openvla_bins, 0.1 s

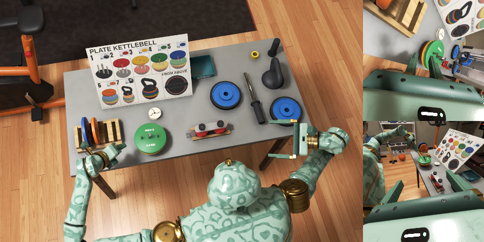R 326 63 1274, -94 -2 33, 8 -98 17, 110. L -246 110 1429, 40 -26 88, 67 -57 -48, 28. Base. Camera 1462, 0 -40 -92

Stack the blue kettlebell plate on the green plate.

128 128 128 128 128 128 255 119 127 126 132 116 134 65 128 128 128
